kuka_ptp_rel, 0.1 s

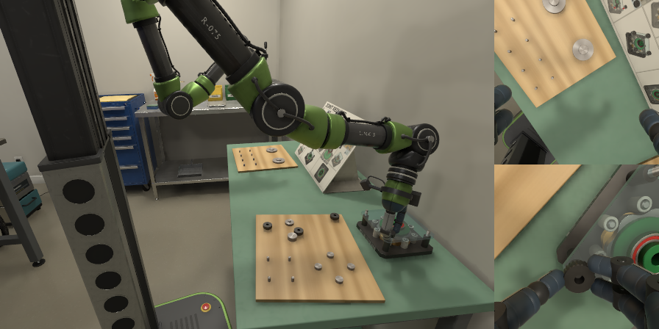R joints 12 31 49 -22 -105 -42, 587 -360 78, 10 5 -99, 87 48 11, 19, tips 0 -18 145, 12 18 146, -12 19 146. L joints 17 5 123 38 -97 127, 515 280 306, 18 3 -98, 65 -75 10, 111, tips 0 65 146, 12 -64 147, -12 -64 147. Torso joints 825. Base. Camera 74 -748 515, 30 86 -41, 94 -34 -3

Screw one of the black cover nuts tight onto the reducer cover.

R: PTP_REL {A1 1.08, A2 0.54, A3 -0.93, A4 6.86, A5 -0.82, A6 11.71}
R: GRIP(4.3)
L: GRIP(111.8)
